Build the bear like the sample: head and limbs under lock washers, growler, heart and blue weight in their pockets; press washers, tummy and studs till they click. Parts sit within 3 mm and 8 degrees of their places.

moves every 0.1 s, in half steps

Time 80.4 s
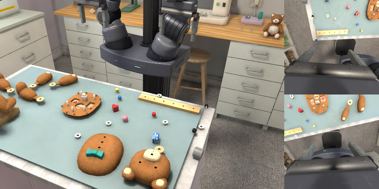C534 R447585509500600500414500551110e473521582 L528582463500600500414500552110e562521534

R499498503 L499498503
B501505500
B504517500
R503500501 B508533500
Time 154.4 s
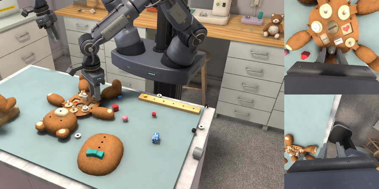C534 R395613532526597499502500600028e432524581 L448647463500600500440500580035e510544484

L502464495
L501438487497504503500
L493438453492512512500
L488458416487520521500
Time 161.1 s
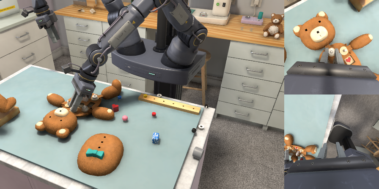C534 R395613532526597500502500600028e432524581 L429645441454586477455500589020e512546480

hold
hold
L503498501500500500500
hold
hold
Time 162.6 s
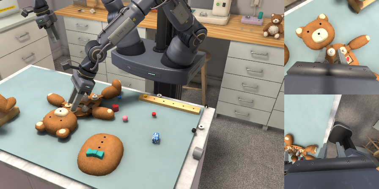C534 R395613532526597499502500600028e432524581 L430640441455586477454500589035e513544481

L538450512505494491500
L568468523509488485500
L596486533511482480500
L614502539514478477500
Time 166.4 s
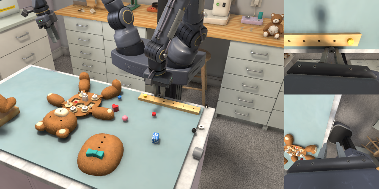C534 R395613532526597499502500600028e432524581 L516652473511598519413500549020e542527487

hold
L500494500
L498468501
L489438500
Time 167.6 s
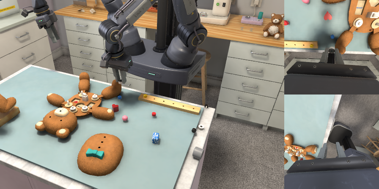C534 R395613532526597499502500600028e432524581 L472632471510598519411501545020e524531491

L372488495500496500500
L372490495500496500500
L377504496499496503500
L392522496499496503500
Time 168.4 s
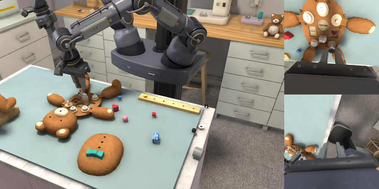C534 R395613532526597499502500600028e433524581 L434640470509598519409500541020e495554489

hold
L504498498
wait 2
L504498500
hold
L504498500
hold
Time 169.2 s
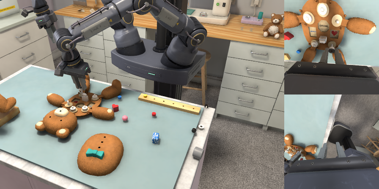C534 R395613532526597499502500600028e433524581 L434640469508598519409500541020e496554489

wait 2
L502502499
L502508499
L503512501
L503514501
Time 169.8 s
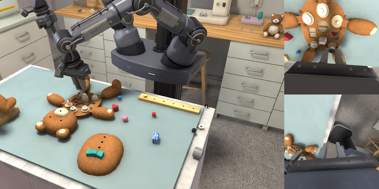C534 R395613532526597499502500600028e433524581 L434641469508598519409500541020e495555489

L503516501
L503518501
L503520501
L503520501
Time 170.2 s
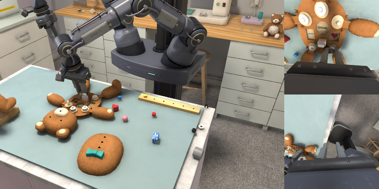C534 R395613532526597499502500600028e433524581 L434646469509598519409500541020e494556488

L503520501
L503524501
L503526501
L503522501
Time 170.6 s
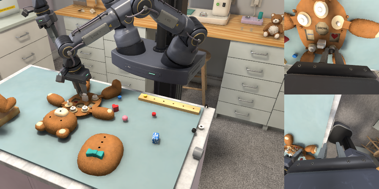C534 R395613532526597499502500600028e432524581 L434646469508598519409500541020e494557488

L503512501
L503502501
L503500501
hold
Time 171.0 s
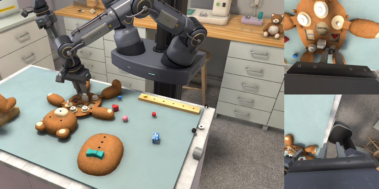C534 R394613532526597499502500600028e432524581 L434646469509598519409500541020e494557488

hold
hold
L503500501500500500515
hold
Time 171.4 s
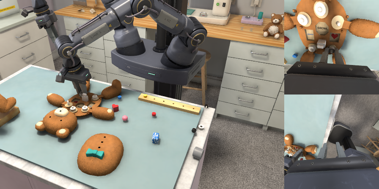C534 R395613532526597499502500600028e432524581 L434646469509598519409500541020e494557488

hold
hold
L503492501
L503466501
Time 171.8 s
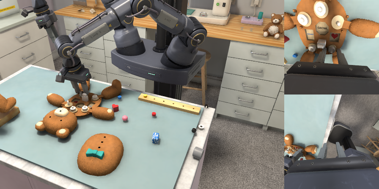C534 R395613532526597499502500600028e433524581 L434645469509598519409500541035e494557488

L506440500
L523436493496506502500
L547454482493512503500
L578476469488518507500
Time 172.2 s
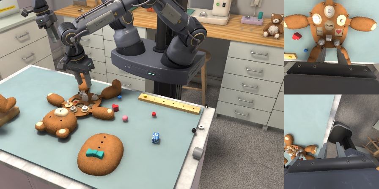C534 R395613532526597499502500600028e433524581 L440634467508599514411500546035e500548490

L603494461486524508500
L614504456484526509500
L614508456483526511500
L618510455484528513500
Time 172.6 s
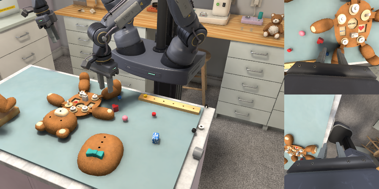C534 R395613532526597499502500600028e432524581 L465635457501600501422500562035e519535489

L613510459486528513500
L613510459486528513500
L611510460487528514500
L615512458487528514500
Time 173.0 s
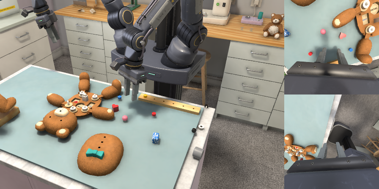C534 R395613532526597499502500600028e432524581 L489638448489599492437500578035e540528488

L613510459488526514500
L611510460489526515500
L611510460490528517500
L607508461490528517500
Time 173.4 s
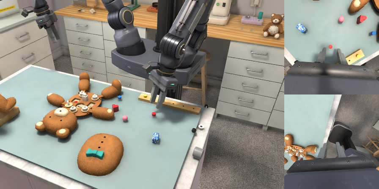C534 R395613532526597499502500600028e432524581 L513640439475596487454500589035e561527487

L607508461492528517500
L604510465494526516500
L606510464494526518500
L604512465494526518500
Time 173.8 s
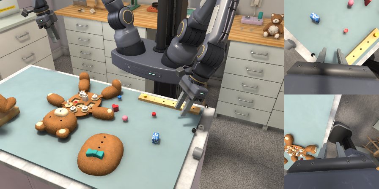C534 R395613532526597499502500600028e432524581 L535642431461591489472499596035e579531487

L605516466494526518500
L590524471495522515500
L561530481496516510500
L533524490498508505500
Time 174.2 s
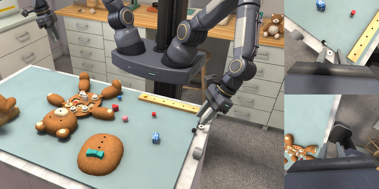C534 R395613532526597500502500600028e432524581 L551648426451587493486500599035e590538483

L513510499
L503500503500500500500
hold
L501500502
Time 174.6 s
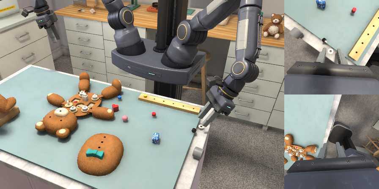C534 R395613532526597500502500600028e432524581 L552648426450586493486500599035e592540482

L498516501
L497536499500502500500
L499534498
hold
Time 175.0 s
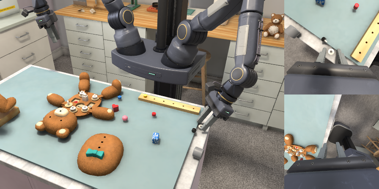C534 R395613532526597499502500600028e432524581 L552653425450586494487500599035e593543479

L500508500499500498500
hold
hold
L500490500497506499500
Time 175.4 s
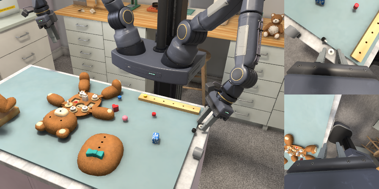C534 R395613532526597500502500600028e432524581 L552653425450586495488499599035e593543478

L501468502497514499500
L500458504497530499500
L502468506498548501500
L502490506500550500500
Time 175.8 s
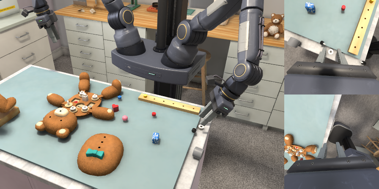C534 R395613532526597499502500600028e432524581 L552646425450586507514500599035e592542479

L502508506500538500500
L502510504500522500500
hold
hold
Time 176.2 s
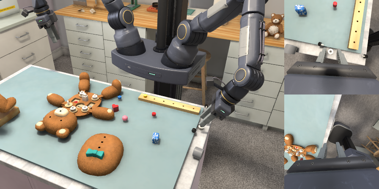C534 R395613532526597500502500600028e432524581 L552648426452587514528500596035e592546475

hold
hold
L499500503
L498500505
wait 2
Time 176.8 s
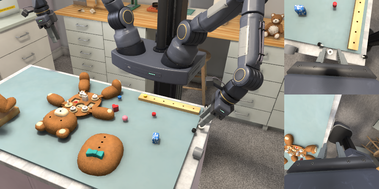C534 R395613532526597500502500600028e432524581 L552648426452587514528500596035e592545476

L499520498
L500538494500502500500
L500532496
hold
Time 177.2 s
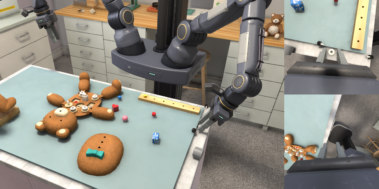C534 R395613532526597500502500600028e432524581 L552654425452586515529500596035e592549472

hold
hold
L501498502500500500465
hold
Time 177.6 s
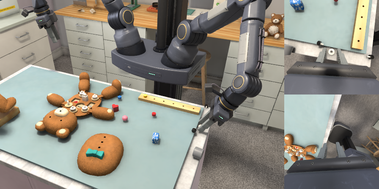C534 R395613532526597500502500600028e432524581 L552654425452587515529500596034e593549472

hold
hold
hold
hold
L498494501
